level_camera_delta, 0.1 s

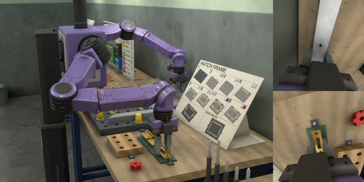R 88 537 1102, 0 100 0, -94 0 -33, 27. L 234 542 1847, 0 100 0, -94 0 -34, 40. Base. Camera 1384, 0 27 96, 100 1 0

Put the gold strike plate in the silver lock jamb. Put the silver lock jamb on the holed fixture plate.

R500488501500499500491 L499487499500501500490 B500500500
